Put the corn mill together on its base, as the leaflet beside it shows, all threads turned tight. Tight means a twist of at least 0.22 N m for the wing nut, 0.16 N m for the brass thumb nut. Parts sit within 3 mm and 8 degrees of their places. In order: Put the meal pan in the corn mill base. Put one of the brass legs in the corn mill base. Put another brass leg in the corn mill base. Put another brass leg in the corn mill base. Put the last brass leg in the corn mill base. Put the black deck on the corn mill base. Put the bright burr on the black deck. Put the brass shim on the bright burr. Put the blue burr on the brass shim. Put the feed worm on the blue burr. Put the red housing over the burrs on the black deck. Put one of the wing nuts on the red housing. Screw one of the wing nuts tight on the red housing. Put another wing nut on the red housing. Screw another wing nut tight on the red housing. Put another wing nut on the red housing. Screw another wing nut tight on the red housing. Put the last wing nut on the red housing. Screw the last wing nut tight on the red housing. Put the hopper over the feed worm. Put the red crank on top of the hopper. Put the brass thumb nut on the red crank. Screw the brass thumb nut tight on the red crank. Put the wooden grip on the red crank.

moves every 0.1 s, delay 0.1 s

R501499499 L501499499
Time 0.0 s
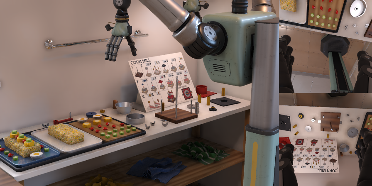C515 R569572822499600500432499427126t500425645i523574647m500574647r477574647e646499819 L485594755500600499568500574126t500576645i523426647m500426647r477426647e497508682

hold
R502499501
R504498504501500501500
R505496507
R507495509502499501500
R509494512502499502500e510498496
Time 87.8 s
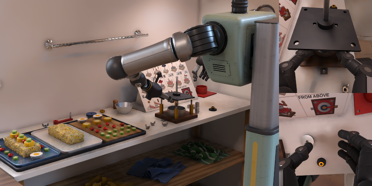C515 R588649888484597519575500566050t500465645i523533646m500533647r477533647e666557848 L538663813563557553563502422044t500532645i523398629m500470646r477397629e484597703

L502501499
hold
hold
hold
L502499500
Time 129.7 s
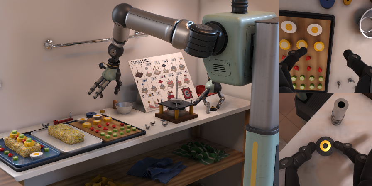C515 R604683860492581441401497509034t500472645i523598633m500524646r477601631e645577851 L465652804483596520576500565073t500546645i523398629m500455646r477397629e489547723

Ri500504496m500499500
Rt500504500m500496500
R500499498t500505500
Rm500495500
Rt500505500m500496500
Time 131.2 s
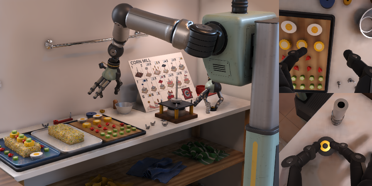C515 R604683859492581442401497510017t500481645i523597633m500516647r477597634e645577851 L465652804483596520576500565073t500546645i523398629m500455646r477397629e489547723

Ri500493505r500495503
Rm500493498r500497502
Rr500499500
hold
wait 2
R500497498
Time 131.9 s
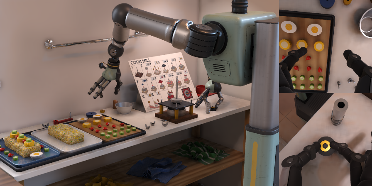C515 R604683859492581442401497509016t500481645i523590639m500516647r477589640e645577851 L465652804483596520576500565073t500546645i523398629m500455646r477397629e489547723

R500495498
R501493499
R501492499
R500491498
R499483498
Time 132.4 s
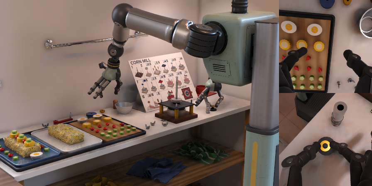C515 R604680860492581442401497510016t500481645i523589639m500516647r477589640e646575851 L466652804483596520576500565073t500546645i523398629m500455646r477397629e489547723

R499471498
R496461496
R490454492
R481454487e501474500
R473459482500499499500e492475500
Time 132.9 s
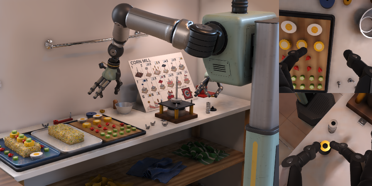C515 R602664858491581442401496510016t500481645i523589639m500516647r477589640e652567851 L466652804483596520576500565073t500546645i523398629m500455646r477397629e489547723

R466464478e487483500
R462470476499499499500e482483501
R462473476e478485500
R462473476500500499500
R462474475500500499500
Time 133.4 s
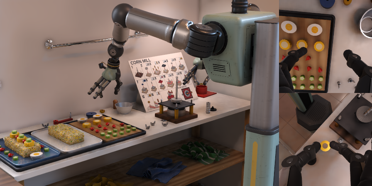C515 R583645847493581442400498508016t500481645i523589639m500516647r477589640e647556851 L465652804483596520576500566073t500546645i523398629m500455646r477397629e489547723

R461473475e471484497
R461474475500499499500e469481496
R461474476
R463478477
R466483479
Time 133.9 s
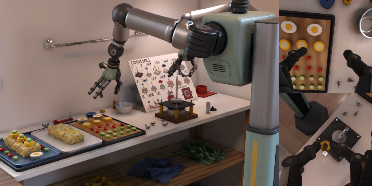C515 R562631834496581442400500507016t500481645i523589639m500516647r477589640e634548849 L465652804483596520576500565073t500546645i523398629m500455646r477397629e489547723

R477494484499500500500
R489505491
R496508496
R499504498
hold
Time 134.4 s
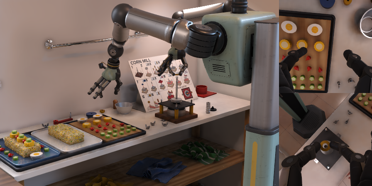C515 R551629827496581441400500507016t500481645i523589639m500516647r477589640e625549848 L465652804483596520576500565073t500546645i523398629m500455646r477397629e489547723

hold
hold
hold
R501500499
hold
R501500499
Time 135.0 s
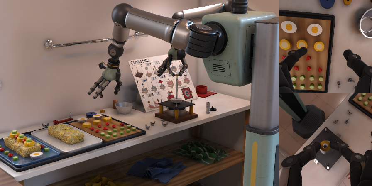C515 R551630827496581441400500507016t500481645i523589639m500516647r477589640e625549848 L465652804483596520576500566073t500546645i523398629m500455646r477397629e489547723

hold
R501499499
hold
R501500499
R501504499501500502500
R501507499501500503500
R502507498
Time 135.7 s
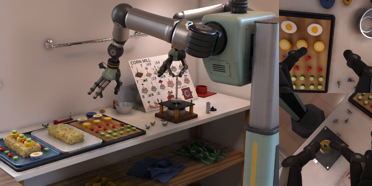C515 R551631828495581442400498507016t500481645i523589639m500516647r477589640e626550849 L465652804483596520576500565073t500546645i523398629m500455646r477397629e489547723

R501506499
R500506499
R500505498
hold
hold
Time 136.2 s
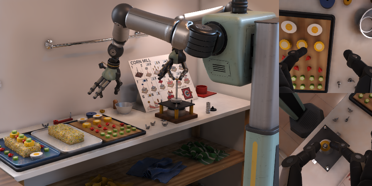C515 R551635828494581442400498507016t500481645i523589639m500516647r477589640e627553849 L465652804483596520576500566073t500546645i523398629m500455646r477397629e489547723

hold
hold
R500511499
R500524499
R501531499e492513501
R500531499
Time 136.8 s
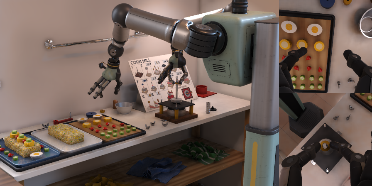C515 R551644828494581442400498507016t500481645i523589639m500516647r477589640e625557849 L465652804483596520576500566073t500546645i523398629m500455646r477397629e489547723

R501531498
R501529498
R501524499
R500516499
R500508498
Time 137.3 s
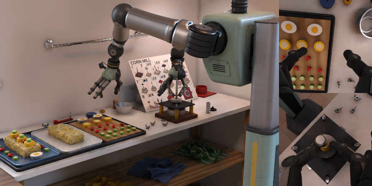C515 R551658828494581441400498507016t500481645i523589639m500516647r477589640e622563849 L465652804483596520576500565073t500546645i523398629m500455646r477397629e489547723

hold
R501499499
hold
Rt500503499i500499500m500496499r500504497
Rt500501500i500499500m500498500r500502499
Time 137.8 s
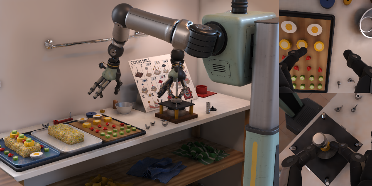C515 R551659828494581442400497507016t500481645i523589639m500516647r477589640e622565849 L465652804483596520576500566073t500546645i523398629m500455646r477397629e489547723

Rt500499500i500501500m500501500r500501500
Ri500501500
Rt500499500
Rt500498500m500501500
Rt500496500m500503500
